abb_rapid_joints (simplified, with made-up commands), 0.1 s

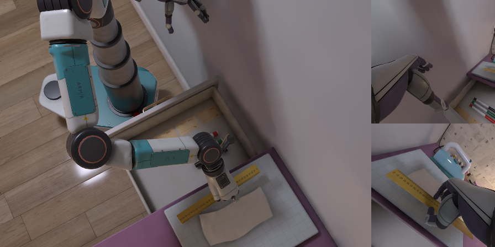R joints 20 63 -44 88 24 -61 84, 464 -498 801, -3 0 -100, 65 -76 -2, 7, tips 17 27 105, 18 67 105, 7 32 70, -8 29 64, -17 31 57. L joints 2 30 -67 144 140 75 -90, 296 -33 976, 39 -51 -77, -92 -22 -32, 93, tips 15 10 122, 21 -103 119, 4 -105 123, -13 -106 119, -28 -102 98. Torso joints 485. Camera 371 -744 2108, -4 32 -95, 99 11 0
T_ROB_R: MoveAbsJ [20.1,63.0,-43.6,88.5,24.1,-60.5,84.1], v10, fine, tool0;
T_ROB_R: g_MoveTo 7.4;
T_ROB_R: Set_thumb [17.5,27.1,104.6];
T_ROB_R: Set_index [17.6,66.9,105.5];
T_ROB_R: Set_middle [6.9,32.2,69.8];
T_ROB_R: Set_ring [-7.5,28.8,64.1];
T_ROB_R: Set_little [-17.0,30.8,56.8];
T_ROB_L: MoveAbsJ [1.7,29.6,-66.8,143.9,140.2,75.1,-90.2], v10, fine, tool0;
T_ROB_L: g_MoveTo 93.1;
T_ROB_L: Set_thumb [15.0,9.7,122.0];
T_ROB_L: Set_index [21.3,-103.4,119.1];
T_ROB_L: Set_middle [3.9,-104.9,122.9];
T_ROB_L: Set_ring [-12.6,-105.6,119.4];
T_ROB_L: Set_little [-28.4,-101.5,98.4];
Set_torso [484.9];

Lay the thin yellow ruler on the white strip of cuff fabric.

T_ROB_R: MoveAbsJ [27.8,56.9,-44.4,74.2,25.4,-59.5,79.3], v600, fine, tool0;
T_ROB_R: g_MoveTo 0.0;
T_ROB_R: Set_thumb [17.2,36.0,100.6];
T_ROB_R: Set_index [19.4,55.5,100.1];
T_ROB_R: Set_middle [6.8,32.2,70.0];
T_ROB_R: Set_ring [-7.9,29.0,63.4];
T_ROB_R: Set_little [-16.2,30.9,57.2];
T_ROB_L: MoveAbsJ [1.7,29.7,-66.8,143.8,140.2,75.0,-90.1], v10, fine, tool0;
